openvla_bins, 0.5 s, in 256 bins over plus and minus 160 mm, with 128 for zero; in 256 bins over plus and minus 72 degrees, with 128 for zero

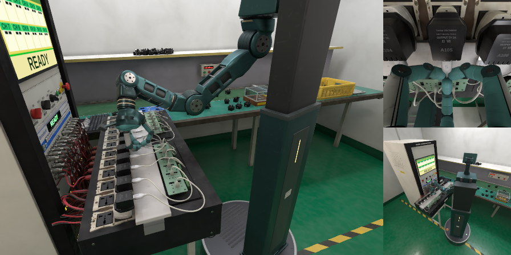R -190 73 758, 22 86 46, 20 -50 84, 6, tips 0 -12 136, 9 5 135, -10 6 136. Base. Camera 540, -2 -91 -41

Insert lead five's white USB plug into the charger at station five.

125 128 127 128 128 128 0 128 127 129 130 129 130 125 130 131 128 128 128
